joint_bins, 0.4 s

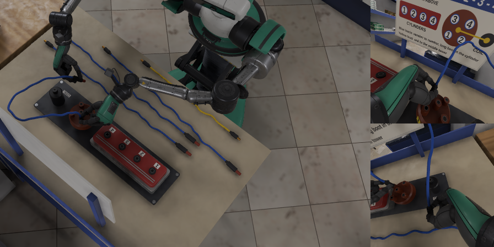R joints 102 66 -74 86 102 -70 65, 614 -271 86, -8 75 -66, 81 -33 -48, 4, tips 15 34 124, 15 61 126, 6 45 63, -10 43 55, -22 42 51. L joints 110 6 -95 73 30 -60 145, 727 -129 110, 57 -62 -54, -78 -62 -10, 2, tips 16 -36 123, 16 -60 126, 7 -45 63, -10 -43 55, -22 -42 50. Torso joints 153. Base. Camera 1101 449 1559, -37 -18 -91, -62 78 10

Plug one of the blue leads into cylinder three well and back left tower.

135 129 118 128 132 131 127 0 128 128 128 128 128 128 128 128 128 128 128 128 128 128 128 129 128 128 129 129 128 128 0 128 140 135 125 115 136 128 128 128 128 128 128 128 128 128 128 128 128 128
